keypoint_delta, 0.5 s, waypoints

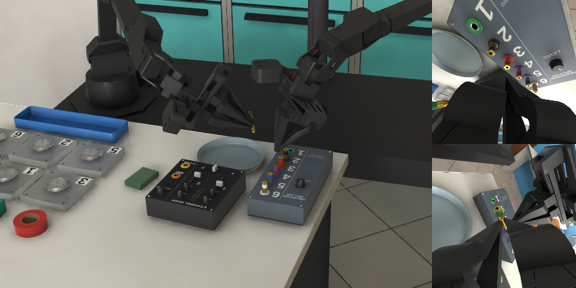R 25 612 1175, 82 54 -18, 47 -82 -32, 5. L 79 638 1130, -48 87 -11, 21 -1 -98, 0. Camera 1623, -2 49 87, 100 5 0

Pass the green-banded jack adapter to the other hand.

R500500500502496499497504502 L491481525517496452510508499
